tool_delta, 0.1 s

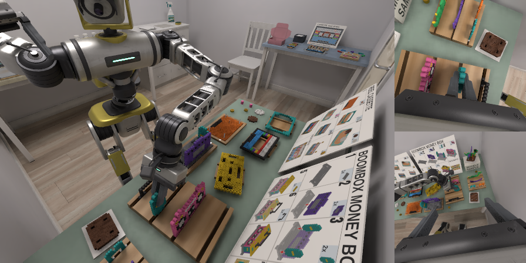R -353 129 358, 59 73 -35, -58 8 -81, 110. L -96 458 263, -22 92 -32, -83 0 56, 9. Base. Camera 1325, 2 64 77, 100 -3 0

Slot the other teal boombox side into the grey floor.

R500500500 L516500460500500500491 B500500500
